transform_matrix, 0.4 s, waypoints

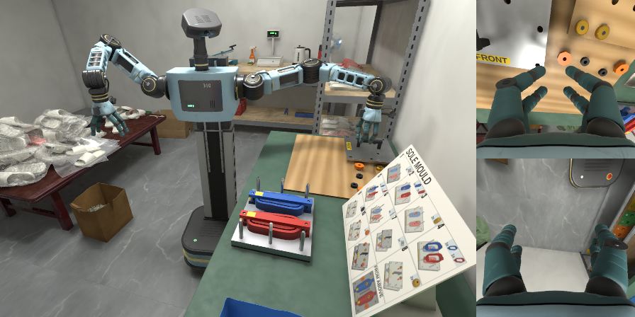R 302 -359 198, 0 0 -100, 0 100 0, 112, tips 19 -66 131, 19 66 131, -19 66 131, -19 -66 131. L 191 714 143, 5 -9 -99, 100 1 5, 28, tips 19 22 131, 19 -22 131, -19 -21 131, -19 21 131. Base. Camera 1237 321 603, -87 -12 -48, -12 99 -3
right matrix: -1.000 0.002 -0.002 0.302 0.002 1.000 0.000 -0.359 0.002 0.000 -1.000 0.198; gripper: 0.112; thumb: 0.019 -0.066 0.131; index: 0.019 0.066 0.131; middle: -0.019 0.066 0.131; ring: -0.019 -0.066 0.131
left matrix: -0.003 0.999 0.054 0.191 0.996 0.008 -0.086 0.714 -0.086 0.053 -0.995 0.143; gripper: 0.028; thumb: 0.019 0.022 0.131; index: 0.019 -0.022 0.131; middle: -0.019 -0.021 0.131; ring: -0.019 0.021 0.131
base: 0.000 0.000 0.000

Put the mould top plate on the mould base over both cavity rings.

right matrix: -1.000 0.002 -0.001 0.302 0.002 1.000 0.000 -0.359 0.001 0.000 -1.000 0.198
left matrix: 0.162 0.987 0.006 0.059 0.987 -0.162 -0.006 0.792 -0.005 0.007 -1.000 0.117; thumb: 0.019 0.023 0.131
